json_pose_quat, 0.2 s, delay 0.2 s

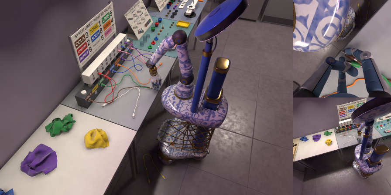R 275 16 882, -26 -4 -97, 96 12 -26, 26, tips 0 29 102, 15 9 147, -15 8 147. Base. Camera -143 1226 2169, 27 -62 -74, -92 -39 -1
{"arm": {"position": [0.275, 0.016, 0.882], "rotation": [0.085, -0.657, -0.743, 0.101], "gripper": 0.026, "thumb": [0.000, 0.029, 0.102], "index": [0.015, 0.009, 0.147], "middle": [-0.015, 0.008, 0.147]}, "base": [0.000, 0.000, 0.000]}

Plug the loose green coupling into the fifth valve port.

{"arm": {"position": [0.273, 0.016, 0.866], "rotation": [0.086, -0.656, -0.743, 0.101]}}
